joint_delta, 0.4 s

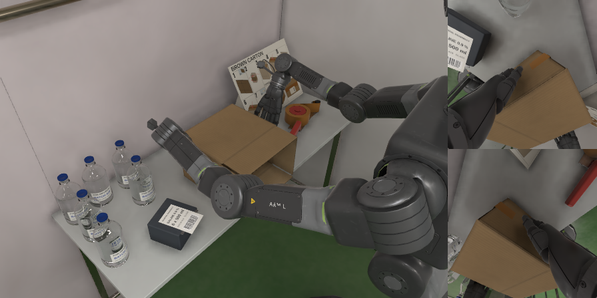R joints 53 18 -6 43 52 -99 89, 598 -218 946, 5 96 -29, -1 -29 -96, 29, tips 55 104 74, 27 143 98, 4 153 103, -18 145 98, -40 124 84. L joints 61 4 -31 36 64 -85 100, 611 17 946, -4 -95 -30, -1 -30 96, 29, tips 56 -104 75, 27 -143 97, 5 -153 102, -17 -144 98, -40 -123 85. Torso joints 379. Base. Camera -33 673 1705, 51 -58 -64, -76 -65 -2

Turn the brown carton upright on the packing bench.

R499499500503500499502499t500500500i500501498m500500501r500500500l500500500 L495503500511499497505499t500500500i500501500m500500500r500500500l500501500 B500500500
